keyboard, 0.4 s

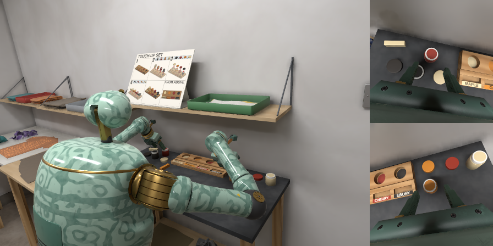R 170 536 1017, 35 83 44, 78 0 -63, 62. L -199 536 1350, 34 83 44, 78 0 -62, 62. Base. Camera 613, -2 28 96, 100 9 0

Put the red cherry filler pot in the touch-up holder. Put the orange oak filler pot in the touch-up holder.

R> d5 f19 w13 L> d19 f19 w27
